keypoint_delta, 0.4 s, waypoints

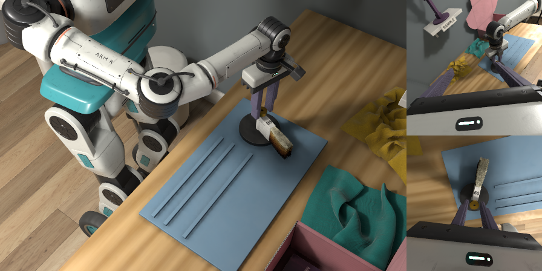R 154 944 819, 0 100 0, -82 0 -58, 35. L 208 654 1031, 32 60 -74, -95 21 -24, 128. Camera 1041, 0 79 61, 100 0 0

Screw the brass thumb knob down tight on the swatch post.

R500500500454500525545501478 L500500500500500499500500500
